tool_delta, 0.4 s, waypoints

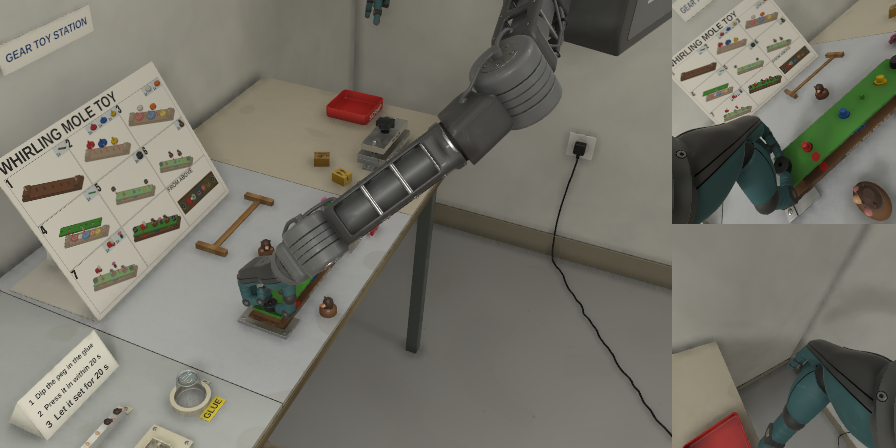R 95 662 1745, -20 95 -25, -13 22 96, 72, tips 15 -12 123, 16 105 124, 6 44 75, -10 40 66. L -101 840 897, -1 100 -1, 82 0 -57, 11, tips 18 -28 106, 17 -65 108, 6 -44 65, -10 -42 57. Base. Camera 862, 1 59 80, 100 -1 0

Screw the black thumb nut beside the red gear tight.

R500500500500500500499t500500500i500500500m500500500r500500500 L500499500501500427505t500503500i500496500m500501504r500501504 B500500500
